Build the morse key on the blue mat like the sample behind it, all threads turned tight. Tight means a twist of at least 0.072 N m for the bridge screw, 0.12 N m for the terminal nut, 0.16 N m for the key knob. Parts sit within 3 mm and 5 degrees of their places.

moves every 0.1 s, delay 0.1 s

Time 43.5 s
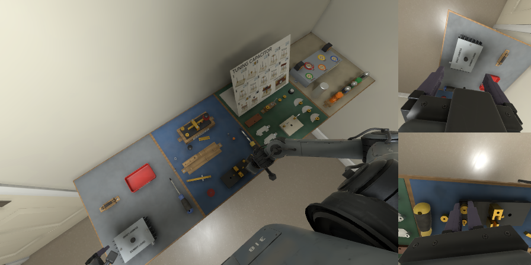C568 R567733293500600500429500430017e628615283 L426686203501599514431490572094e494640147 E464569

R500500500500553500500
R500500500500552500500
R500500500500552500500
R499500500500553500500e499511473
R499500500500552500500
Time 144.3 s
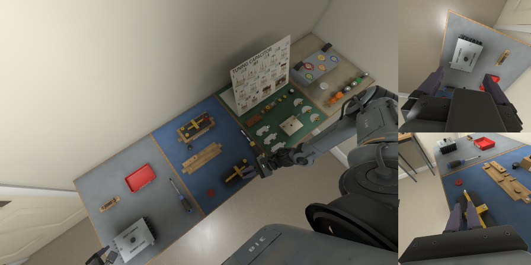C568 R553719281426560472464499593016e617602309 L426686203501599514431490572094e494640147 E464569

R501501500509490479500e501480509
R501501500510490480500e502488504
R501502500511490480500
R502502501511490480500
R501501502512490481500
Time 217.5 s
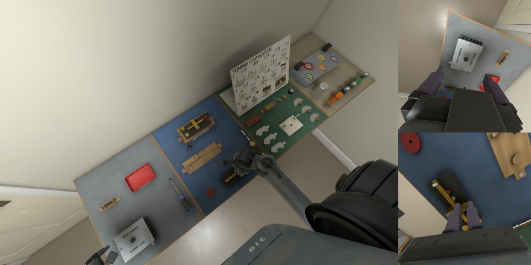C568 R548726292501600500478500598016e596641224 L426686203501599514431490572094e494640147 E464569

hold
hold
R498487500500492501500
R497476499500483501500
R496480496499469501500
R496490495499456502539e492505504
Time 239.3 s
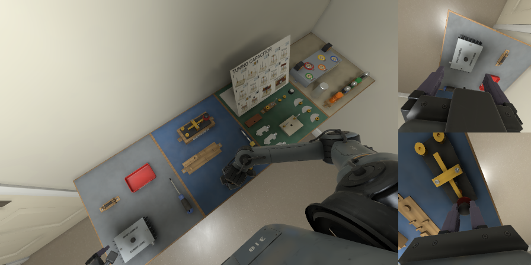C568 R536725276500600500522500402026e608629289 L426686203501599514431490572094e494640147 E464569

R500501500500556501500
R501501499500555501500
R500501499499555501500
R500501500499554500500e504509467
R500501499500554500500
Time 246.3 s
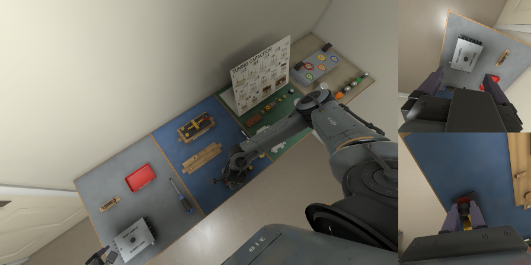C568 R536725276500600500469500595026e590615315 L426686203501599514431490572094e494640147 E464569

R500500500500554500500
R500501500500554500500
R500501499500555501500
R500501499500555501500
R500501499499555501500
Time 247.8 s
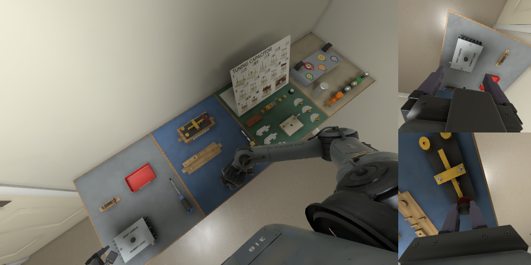C568 R536725276501600500531500405026e608628290 L426686203501599514431490572094e494640147 E464569

R500500500500554500500
R500500500500554500500
R500500500500555500500
R500500500500555500500e505508469
R500500500500554500500
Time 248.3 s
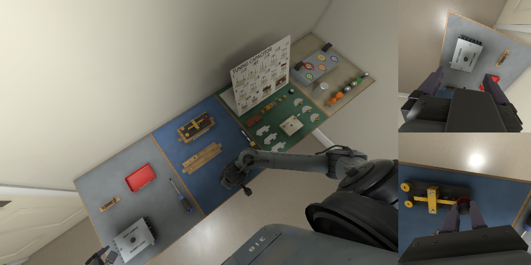C568 R536725276500600500433500426026e612633275 L426686203501599514431490572094e494640147 E464569

R500500500500554500500
R500500499500555500500
R500500499500555500500
R499500500500554500500
R499500500500550500500e495502465
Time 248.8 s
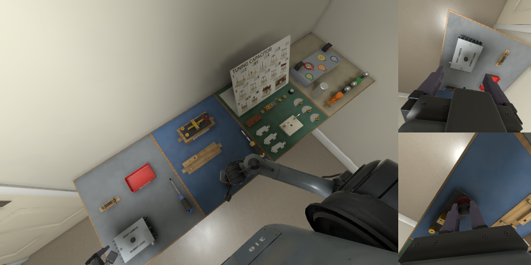C568 R536725276500600500402500521026e612638252 L426686203501599514431490572094e494640147 E464569

R500500500500531501500
R499501500500510501500
R499501500500501500500
hold
R500500500500500501510
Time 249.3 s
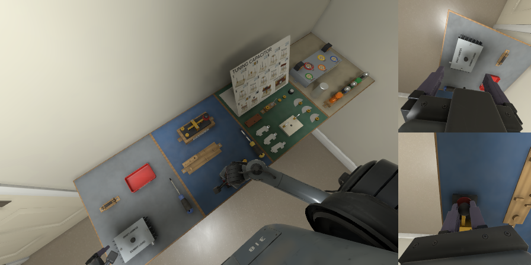C568 R536725276501600500424500564026e610638243 L426686203501599514431490572094e494641147 E464569

hold
hold
hold
hold
hold
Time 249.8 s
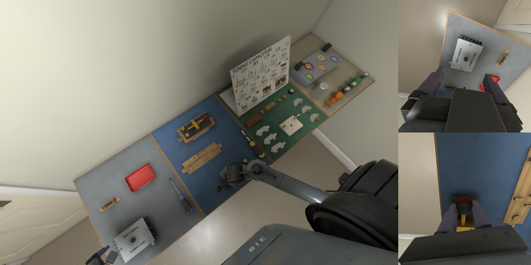C568 R536725276500600500424500565036e611638243 L426686203501599514431490572094e494640147 E464569

R500500499500496500500
R499500500500476500500
R499500501500456500500
R500500501500447500500e504498542
R500500500500445500500
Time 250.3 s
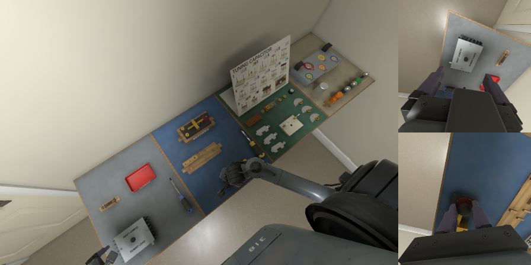C568 R535725276500600500406500534036e612638250 L426686203501599514431490572094e494640147 E464569

R500500500500445500500
R500500500499446500500
R500500500499446499500e495491539
R500500500500446500500
R500500500500446500500
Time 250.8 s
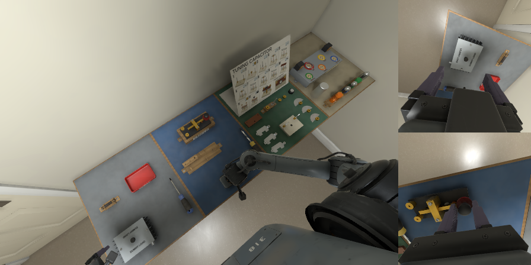C568 R536725276500600500424500435036e612634274 L426686203501599514431490572094e494640147 E464569

R501500499499446500500
R500500500499446500500
R500500500500446500500
R500500500500446500500
R500500500500445500500
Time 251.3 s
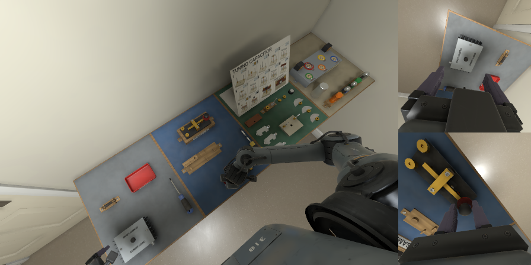C568 R536725276500600500517500402036e608629289 L426686203501599514431490572094e494640147 E464569

R499500500500445500500
R499500500500446500500
R500500500500446500500
R500500500500445500500
R500500500500445500500
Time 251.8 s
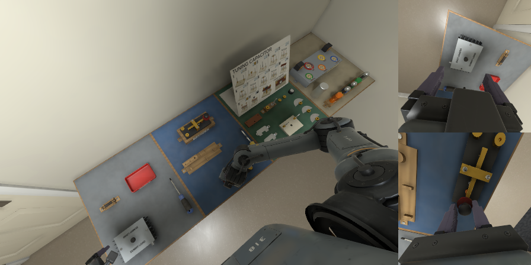C568 R536725276500600500594500466036e604624299 L426686203501599514431490572094e494640147 E464569

R500500500499445500500
R500500500499446500500e487492517
R500500500500446500500
R499500500500445500500
R500500499500445500500
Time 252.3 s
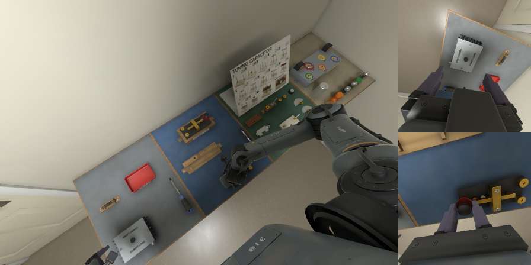C568 R536725276500600500577500564036e597620308 L426686203500599514431490572094e494640147 E464569

R500500500500446500500
R500499500500446500500
R500500500500445500500
R500500500499445500500
R500500500499446500500
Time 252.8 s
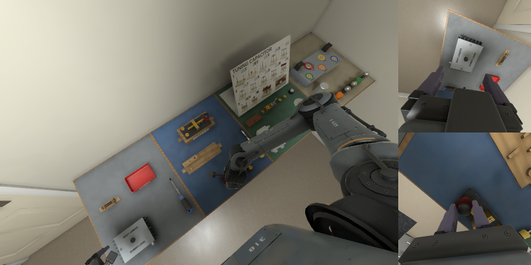C568 R536725276500600501482499598036e590616314 L426686203501599514431490572094e494640147 E464569

R500500501500450500500
R500500500500468500500
hold
hold
hold
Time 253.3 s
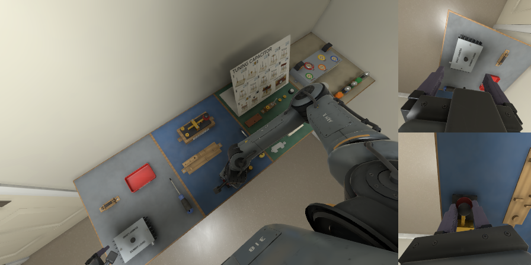C568 R536725276500600500423500564036e585612318 L426686203501599514431490572094e494640147 E464569

R500500500500500500479
hold
hold
hold
hold
hold
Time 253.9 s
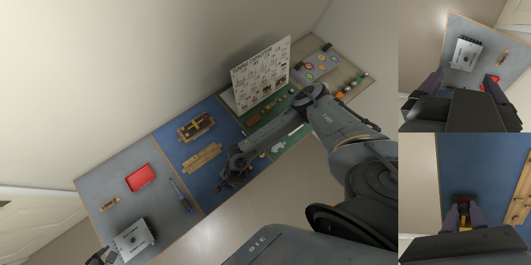C568 R536725276500600500423500564026e585612318 L426686203501599514431490572094e494640147 E464569

R500500500500513500500
R500500500500535500500
R500500500500549500500
R501500499500554500500
R500500500500555500500
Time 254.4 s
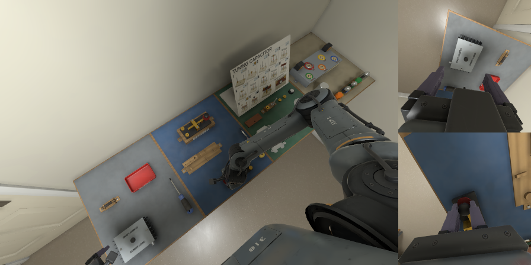C568 R536725276500600500468500595026e589614316 L426686203501599514431490572094e494640147 E464569

R500500500500555500500e511506490
R500500500500555500500
R500501500500554500500
R501501499500554500500
R500501499500555501500
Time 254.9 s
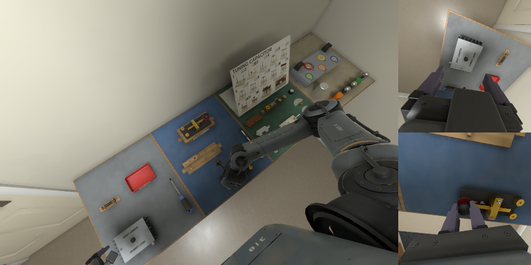C568 R536725276501600501566499575026e596619309 L426686203501599514431490572094e494641147 E464569

R500501499499555501500
R500501499499555501500
R500501499499555501500
R500501499499555500500
R500501500500554500500
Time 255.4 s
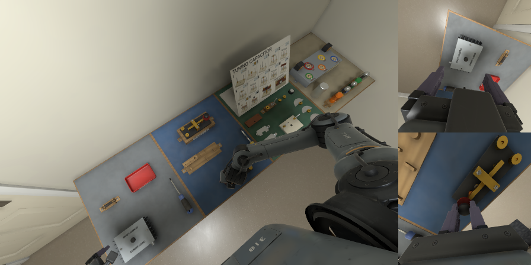C568 R536725276500600500598500479026e602623301 L426686203501599514431490572094e494640147 E464569

R500501500500554501500
R500501500500555501500
R500501500500555500500e508507484
R500501500500555500500
R500500500500555501500
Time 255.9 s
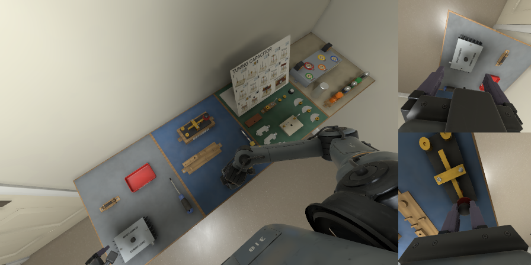C568 R536725276501600500531500405026e607628292 L426686203501599514431490572094e494640147 E464569

R500500500500555501500
R500500500500554500500
R500501500500554500500
R500500500500555500500
R500500500500555500500
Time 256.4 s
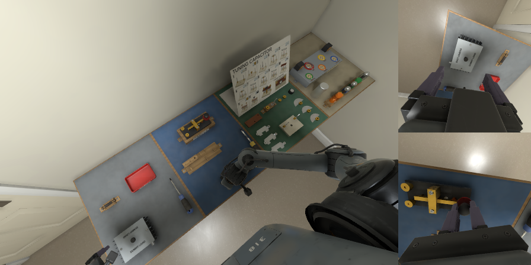C568 R536725276500600500433500425026e611633278 L426686203501599514431490572094e494640147 E464569

R500500500500554500500e503508465
R500500500500554500500
R499500500500555500500
R500500499501554500500
R500500499501554501500
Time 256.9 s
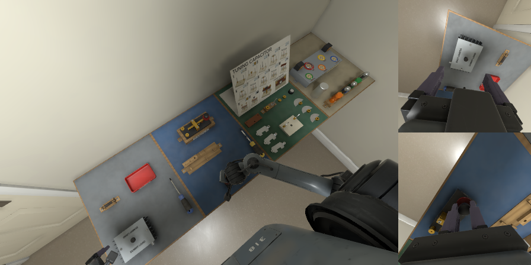C568 R536725276501600500402501521026e612638256 L426686203501599514431490572094e494640147 E464569

R500500500500542501500e496502471
R499500500500519500500
R499500501500504500500
hold
hold
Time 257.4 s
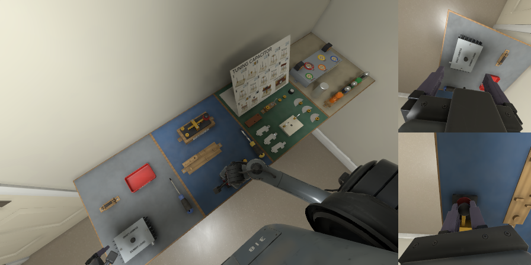C568 R536725276500600500424500565026e610638244 L426686203501599514431490572094e494640147 E464569

R500500500500500500510
hold
hold
hold
hold
hold
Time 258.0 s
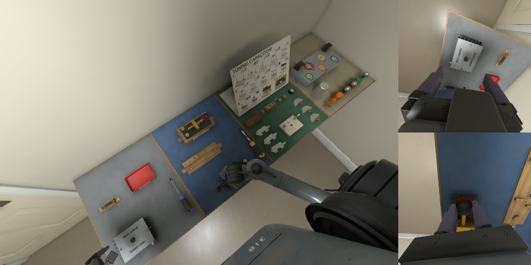C568 R536725276500600500424500565036e610638244 L426686203501599514431490572094e494640147 E464569

R499500500500487500500
R499500500500465500500
R500500501500450500500
R500500501500446500500e504494545
R500500500499445500500
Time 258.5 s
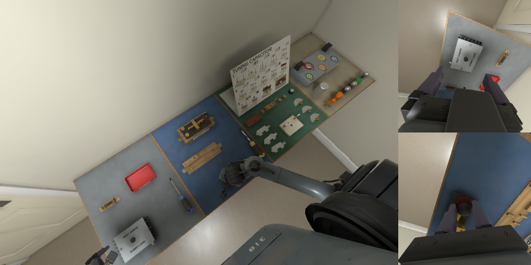C568 R535725276500600501403500524036e612638253 L426686203501599514431490572094e494640147 E464569

R500500500499446500500
R500500499499446500500
R501500499499446500500
R500500500500446500500e494489536
R500500500500446500500
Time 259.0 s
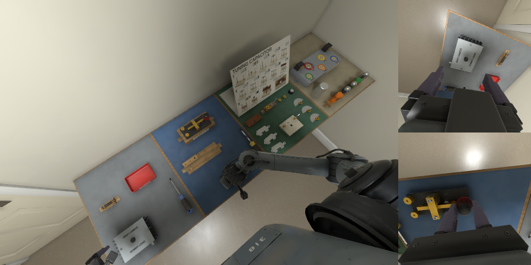C568 R536725276500600500431500428036e612633276 L426686203501599514431490572094e494640147 E464569

R500500501499446500500
R500501500499446500500
R500500500500445500500
R500500499500445500500
R500500500500446500500
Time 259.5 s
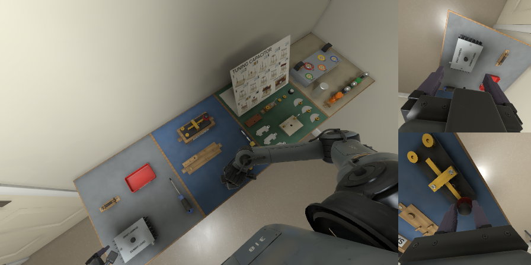C568 R536725276500600500528500404036e607628291 L426686203501599514431490572094e494640147 E464569

R500500500500446500500
R500500500500446500500
R500500500499445500500
R500500500499445500500
R499500500500446500500
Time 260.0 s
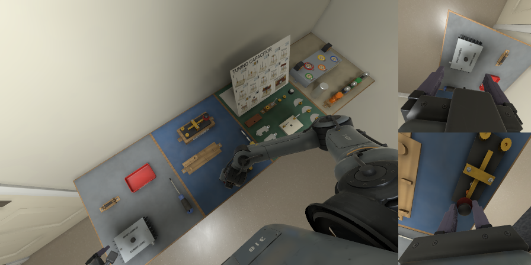C568 R536725276500600500597500476036e603624301 L426686203501599514431490572094e494640147 E464569

R499500500500446500500
R500500500500445500500
R500500500500445500500
R500499500500445500500e486491516
R500499500499446500500
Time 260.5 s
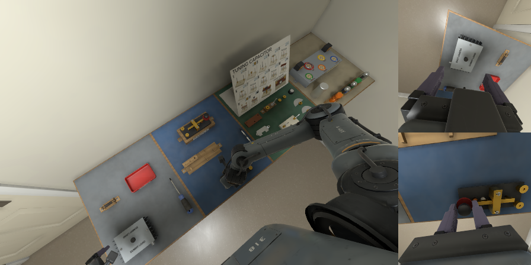C568 R536725276500600500569499572036e597620308 L426686203501599514431490572094e494640147 E464569

R500500500499446500500
R500500500500445500500
R500500500500445500500
R500500500500445500500
R500500500500446500500
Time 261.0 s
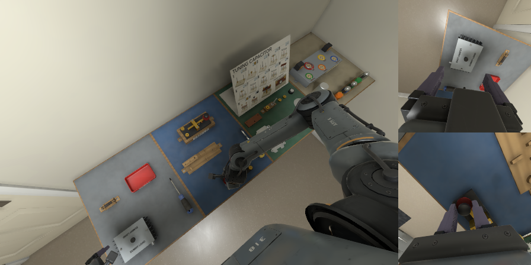C568 R536725276500600500472500596036e589615316 L426686203501599514431490572094e494640147 E464569

R500500500500458500500
R500500500499480500500
hold
R500500500500500500500
hold
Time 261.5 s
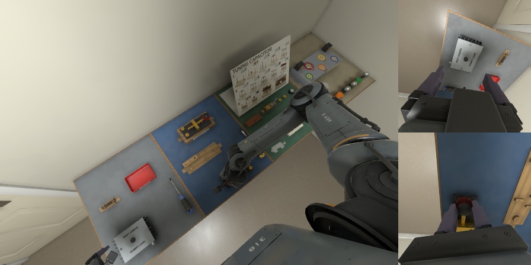C568 R536725276500600500423500564036e584612319 L426686203501599514431490572094e494640147 E464569

hold
R500500500500500500479
hold
hold
hold
hold
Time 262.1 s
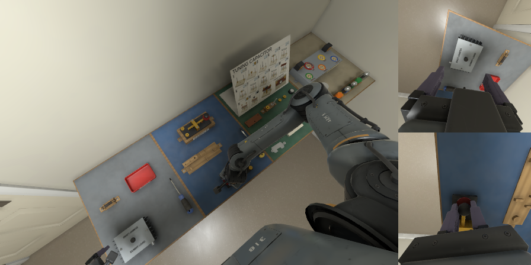C568 R536725276500600500423500564027e584612319 L426686203501599514431490572094e494640147 E464569

hold
R500500500500513500500
R500500500500535500500
R501500499500549500500
R501500499500553500500
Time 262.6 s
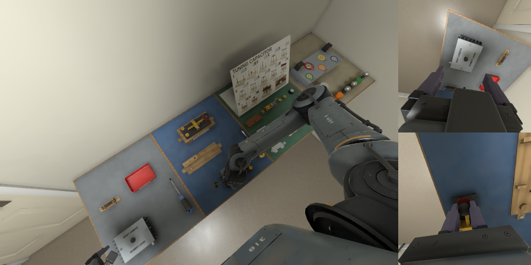C568 R535725276500600500450500587026e586613317 L426686203501599514431490572094e494640147 E464569

R500500500500554500500
R500501500500554500500
R500501500500554500500
R500501499500554501500
R500501499499554501500e512505490
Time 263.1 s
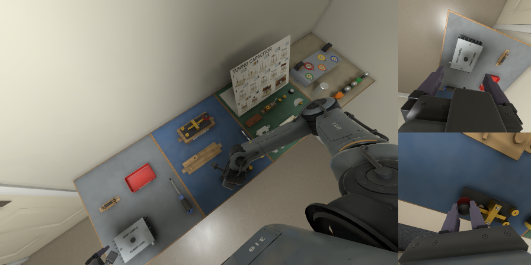C568 R536725276501600501548499588026e594618311 L426686203501599514431490572094e494640147 E464569

R500501499499554501500
R500501499499555501500
R500501499499555501500
R500501499499554501500
R500502499500554501500
